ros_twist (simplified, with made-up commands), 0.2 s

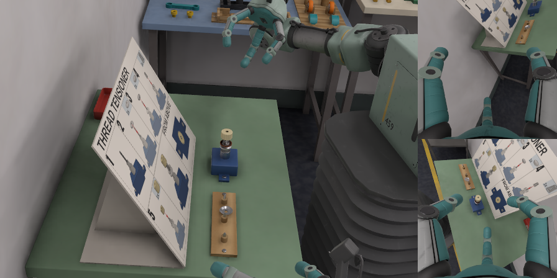R 388 -218 244, 53 56 -64, 61 -77 -17, 86, tips 0 -57 146, 42 24 146, -42 24 146. L 514 414 207, 45 -77 -44, -85 -52 4, 142, tips 0 82 147, 71 -41 147, -71 -41 147. Base. Camera 679 816 742, -17 -81 -56, -98 17 5

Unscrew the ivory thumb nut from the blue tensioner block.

right_twist: {linear: {x: 0.034, y: 0.059, z: -0.021}, angular: {x: -0.06, y: 0.41, z: -0.49}}
right_gripper: {position: 0.067}
right_thumb: {thumb_x: 0.000, thumb_y: 0.032, thumb_z: 0.000}
right_index: {index_x: -0.030, index_y: -0.018, index_z: -0.041}
right_middle: {middle_x: 0.030, middle_y: -0.018, middle_z: -0.041}
left_twist: {linear: {x: 0.000, y: 0.000, z: 0.000}, angular: {x: 0.00, y: 0.00, z: 0.00}}
left_gripper: {position: 0.142}
left_thumb: {thumb_x: 0.000, thumb_y: 0.000, thumb_z: 0.000}
left_index: {index_x: 0.000, index_y: 0.000, index_z: 0.000}
left_middle: {middle_x: 0.000, middle_y: 0.000, middle_z: 0.000}
cmd_vel: {linear: {x: 0.000, y: 0.000}, angular: {z: 0.00}}
